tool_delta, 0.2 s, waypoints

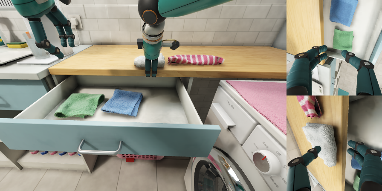R 32 163 483, 3 77 63, -4 63 -77, 69, tips 0 -43 145, 12 43 147, -12 43 147. L -229 74 366, 2 93 37, -4 37 -93, 36, tips 0 27 146, 12 -26 146, -12 -26 146. Base. Head 0 33. Camera 1062, 0 54 84, 100 0 0

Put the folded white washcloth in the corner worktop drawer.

R500505508500500500499t500500501i500499500m500499500 L500500500500500500501t500500500i500500500m500500500 B500500500
